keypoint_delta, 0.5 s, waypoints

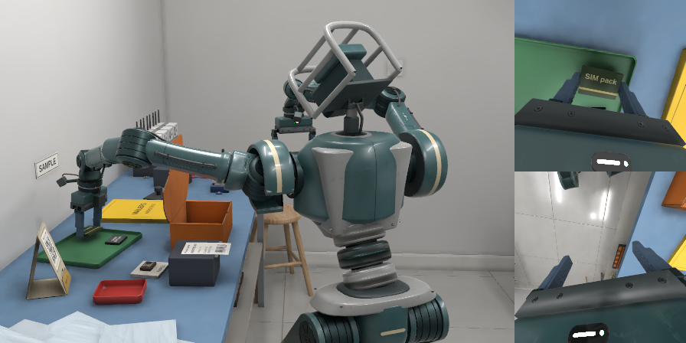R 112 377 1757, 0 100 0, -95 0 -31, 110. L -501 556 1574, -12 99 4, 36 1 93, 68. Base. Camera 590, 0 24 97, 100 1 0

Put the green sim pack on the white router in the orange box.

R500500500 L587329495494501497505501503 B500500500
